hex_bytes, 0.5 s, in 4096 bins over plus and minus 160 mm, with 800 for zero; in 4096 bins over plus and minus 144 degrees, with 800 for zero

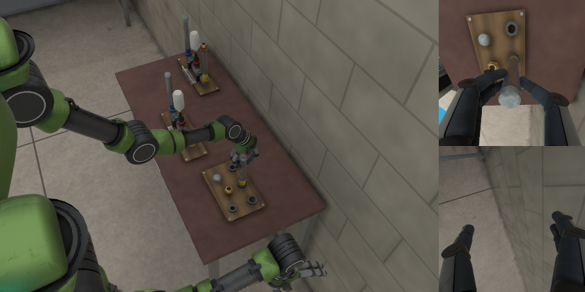R 214 1122 407, 54 83 14, 79 -56 24, 126, tips 0 -75 146, 12 74 147, -12 74 147. L 75 1223 910, -4 100 -1, 96 4 27, 17, tips 0 19 144, 12 -16 146, -12 -15 146. Base. Camera 2129, -1 78 63, 100 1 0

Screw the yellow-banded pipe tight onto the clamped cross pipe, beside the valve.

800800800800800800000800800800800800800800800800AEF6085E18027F9785FC38007827C08008687CD80086C7C7800800800
